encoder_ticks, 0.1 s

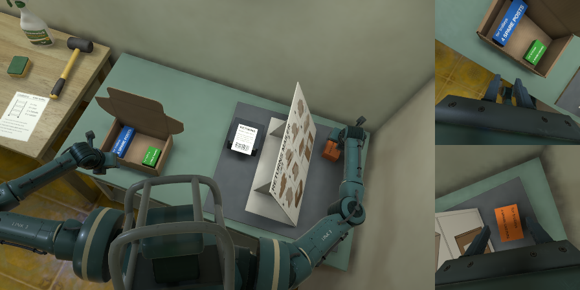R joints 71 46 -71 43 72 -63 15, 638 -501 103, 35 -12 -93, -30 -96 1, 76. L joints 63 94 -75 132 80 -65 53, 344 345 157, 25 -11 -96, 19 -97 16, 31. Torso joints 436. Base. Camera -33 -58 1262, 44 3 -90, 17 -98 5
2856,2567,1236,2540,2862,1332,2219,76,2770,3117,1199,3553,2953,1303,2648,31,436,0,0,2048

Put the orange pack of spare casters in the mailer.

2850,2561,1237,2528,2863,1341,2213,76,2770,3116,1200,3553,2953,1302,2648,31,435,0,0,2048
